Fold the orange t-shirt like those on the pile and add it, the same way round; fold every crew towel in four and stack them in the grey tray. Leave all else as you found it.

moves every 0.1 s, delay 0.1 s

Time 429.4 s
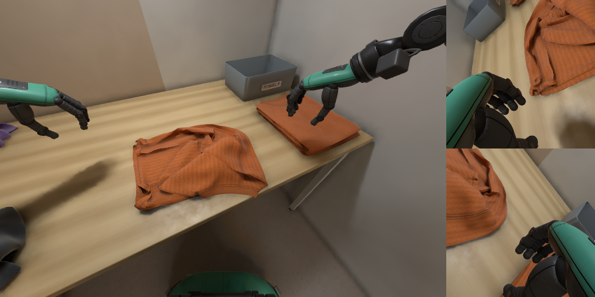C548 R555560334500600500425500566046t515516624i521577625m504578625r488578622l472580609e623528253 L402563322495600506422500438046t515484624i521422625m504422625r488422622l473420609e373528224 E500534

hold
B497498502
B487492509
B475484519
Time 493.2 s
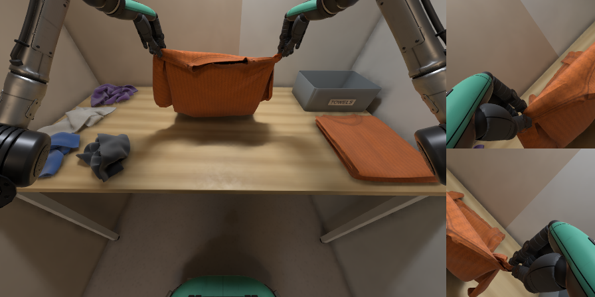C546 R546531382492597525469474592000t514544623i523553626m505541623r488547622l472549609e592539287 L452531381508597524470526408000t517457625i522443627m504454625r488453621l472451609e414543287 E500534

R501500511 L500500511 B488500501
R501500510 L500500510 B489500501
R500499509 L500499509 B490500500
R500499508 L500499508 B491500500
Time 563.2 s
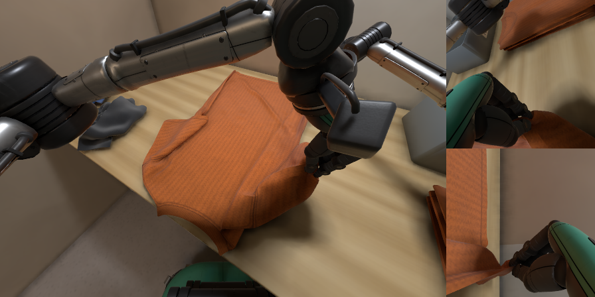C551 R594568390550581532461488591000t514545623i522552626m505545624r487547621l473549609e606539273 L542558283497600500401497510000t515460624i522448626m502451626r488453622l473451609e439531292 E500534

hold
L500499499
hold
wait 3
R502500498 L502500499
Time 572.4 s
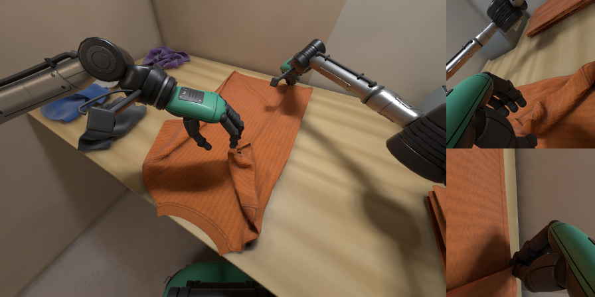C551 R573580402551581528466489593000t514545623i523552626m505545624r487547621l473549609e585543286 L499563301527596499404527502040t515481624i521426626m504425625r488425622l472423609e391538267 E500534

hold
hold
L504499498500500501500i500501500r500501500l500501500
L508500496500500502500t500495499i500503499m500501500
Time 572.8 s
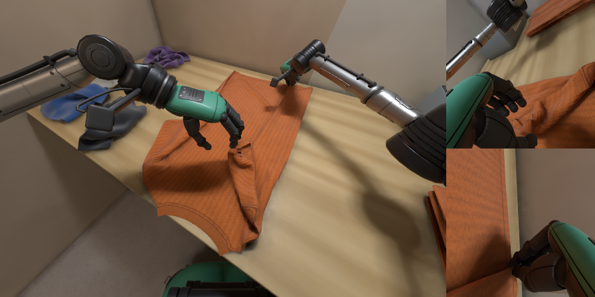C551 R573580402551581528466489593000t514545623i523552626m505545624r487547621l473549609e585543286 L499563301526597499403526502040t515481624i521426626m504425625r488425622l472423609e391538267 E500534

L515500494500501504500t500499500i500501500
L521501492500501505500
L524502491501501506500
L524504491501501507500
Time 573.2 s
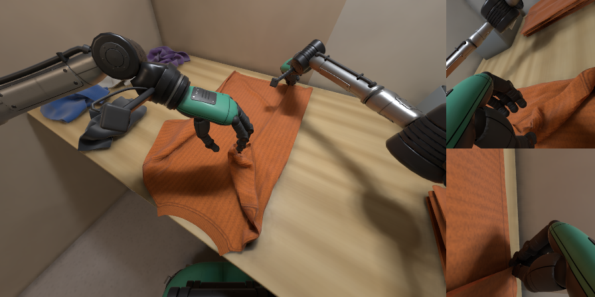C551 R573580402551581528466489593000t514545623i523552626m505545624r487547621l473549609e585543286 L504563299521598499402521503038t515479624i521427625m504426625r488426622l472424609e395537272 E500534

L521504492501501507500
L519506492500501507500
L516506494500501507500e519490514
L513508496501501507500
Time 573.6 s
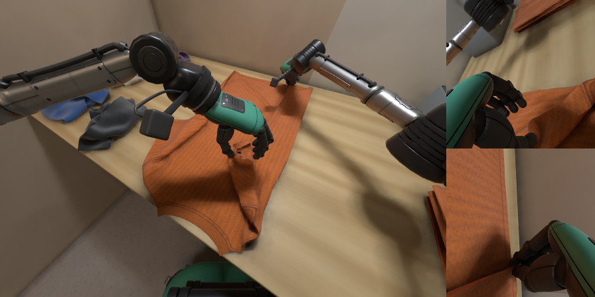C551 R573580402551581528466489593000t514545623i523552626m505545624r487547621l473549609e585543286 L512565296512599500401512505038t515480624i521427626m504426625r488426622l472424609e404535279 E500534

L510509497501501507500
L508510498501502508500
L505509499500501506500
L503506499500501504500
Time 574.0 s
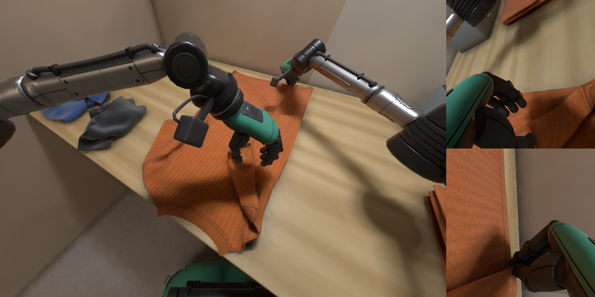C551 R573580402551581528466489593000t514545623i523552626m505545624r487547621l473549609e585543286 L517569295500600500400500507038t515480624i521427626m504426625r488426622l472424609e411532284 E500534

hold
L500501500
L500500500
hold
hold
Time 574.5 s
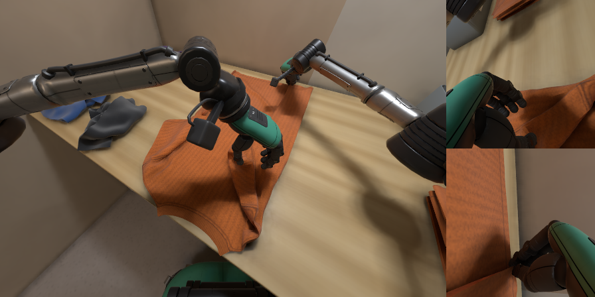C551 R573580402551581528466489593000t514545623i523552626m505545624r487547621l473549609e585543286 L517571295496600500400496508038t515480624i521427626m504426625r488426622l472424609e413531285 E500534

L498502498
L496505496
L495510496
L495513496
L497515497
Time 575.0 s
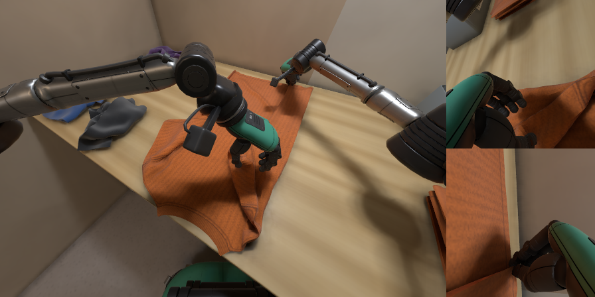C551 R573580402551581528466489593000t514545623i523552626m505545624r487547621l473549609e585543286 L516573294496600500400496508038t515480624i521427626m504426625r488426622l472424609e412532284 E500534

L498515499
L500513500
L500510500
hold
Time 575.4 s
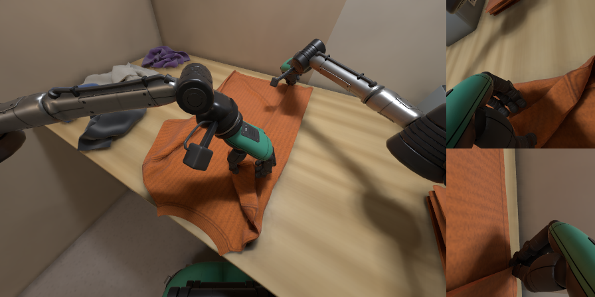C551 R573580402551581528466489593000t514545623i523552626m505545624r487547621l473549609e585543286 L515579293496600500400496508038t515480624i521427626m504426625r488426622l472424609e411535283 E500534

hold
hold
L501500499t500495500i500506500m500504500r500505500l500505500
L502500499
L502500499i500506500m500505500r500505500
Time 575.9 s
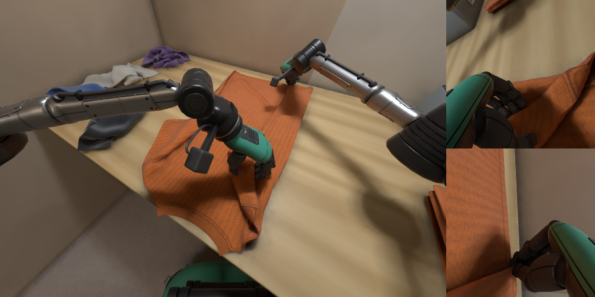C551 R573580402551581528466489593000t514545623i523552626m505545624r487547621l473549609e585543286 L515580293496600500400496508038t515480624i521427626m504426625r488426622l472424609e411536283 E500534

L502499500t500496500i500506500m500505500r500505500l500505500
L502499500t500496500i500506500r500505500l500505500
L502499500t500496500i500506500m500505500r500505500l500506500
L502500500t500495500i500506500m500505500r500505500l500506500
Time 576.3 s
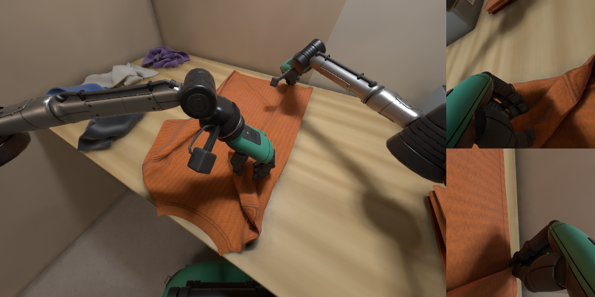C551 R573580402551581528466489593000t514545623i523552626m505545624r487547621l473549609e585543286 L516580293496600500400496508023t515474624i521436626m504433625r488434622l472432609e412536284 E500534

L503500499t500495500i500506500r500505500l500506500
L503500499t500495500i500507500m500505500r500506500l500506500
Lt500495500i500507499m500505500r500506500l501506500
L502500500t500495500i500507499m500505500r500506500l501506500
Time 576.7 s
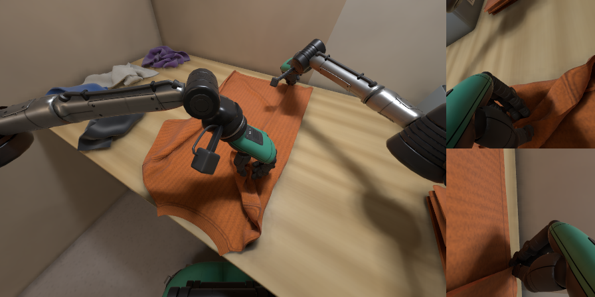C551 R573580402551581528466489593000t514545623i523552626m505545624r487547621l473549609e585543286 L517580293496600500400496508012t515468625i521443626m504439625r488441622l472439610e413536284 E500534

L502500499t500495500i500506499m500505500r500506500l500506500
L503499499t499495500i500505499m500505500r500506500l500506500
Lt499495500m500505500r500506500l500506500
L501499500t500494499m500505500r500505499
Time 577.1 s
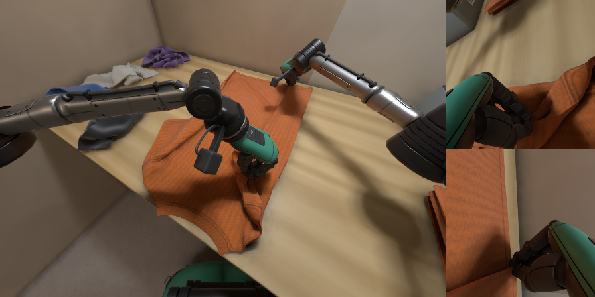C551 R573580402551581528466489593000t514545623i523552626m505545624r487547621l473549609e585543286 L518580293496600500400496508000t515463625i521451625m504445625r488448622l472447610e413536285 E500534

Lt500493499m500505500
Lt500493500m500505500
hold
Lt501493499i500501500m500502499
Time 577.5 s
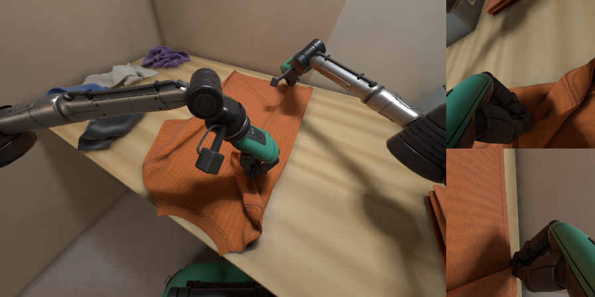C551 R573580402551581528466489593000t514545623i523552626m505545624r487547621l473549609e585543286 L519580293496600500400496508000t514461625i521451625m504449626r488453621l473451610e414536285 E500534

Lt502477492i499511496m501508496
Lt505462481i497520490m502513493
Lt507453471i496527485m502516491
Lt507456473m502512493
